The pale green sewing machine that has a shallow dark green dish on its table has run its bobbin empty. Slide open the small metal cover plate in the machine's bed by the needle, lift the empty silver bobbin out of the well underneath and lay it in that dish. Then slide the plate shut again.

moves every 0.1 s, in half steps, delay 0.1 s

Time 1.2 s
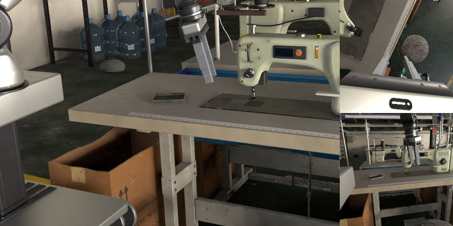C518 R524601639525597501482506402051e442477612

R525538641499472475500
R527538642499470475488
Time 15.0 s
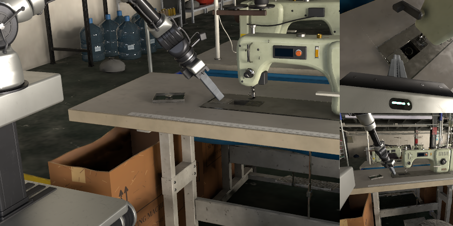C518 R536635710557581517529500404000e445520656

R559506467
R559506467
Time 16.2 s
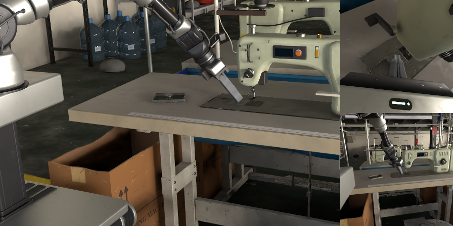C518 R551635702556581517529500404000e456525646

R437420499500500500540
R416416499500500500540
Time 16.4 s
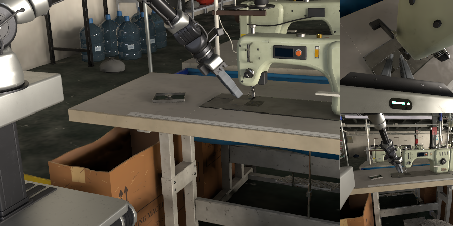C518 R548630702556581517529500404034e455521646

R411418496500500500540
R423432494500500500540
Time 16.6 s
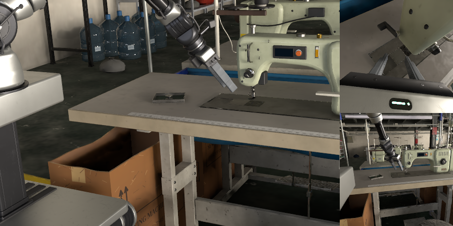C518 R541623702557581517529500404073e450512646

R442450495499500503540
R465472496499502503526
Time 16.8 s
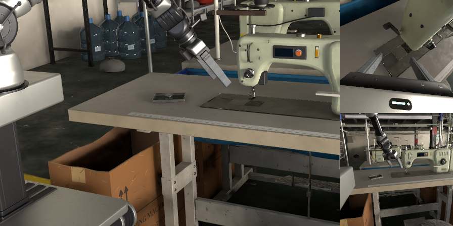C518 R535617702557580518529500404112e444504647

R481486500
hold
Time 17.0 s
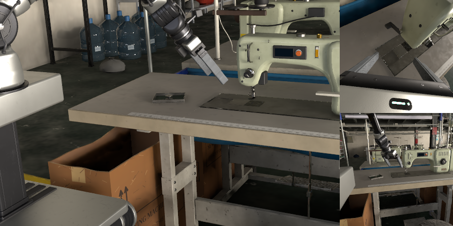C518 R532615702556581517529500404128e442500647

R497498499500500500500
hold
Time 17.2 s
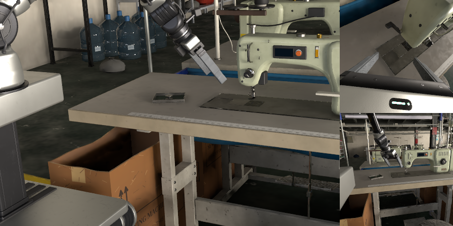C518 R532615702556581517528500404128e441499647

hold
hold
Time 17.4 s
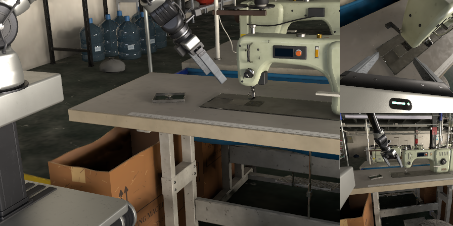C518 R532615701556581517529500404128e441499647

hold
hold
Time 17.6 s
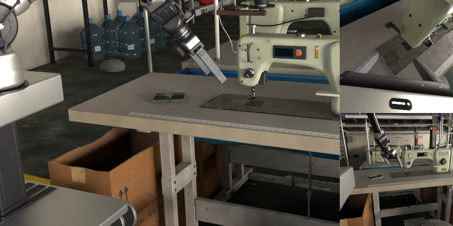C518 R532614701556581517529500404128e441499647

hold
hold
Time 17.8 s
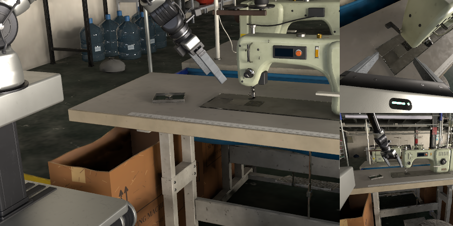C518 R532614701556581517529500404128e441499647

hold
hold
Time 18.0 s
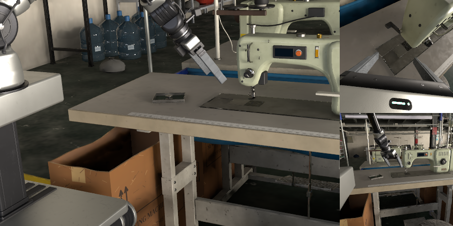C518 R532614701556581517529500404128e441499647

done
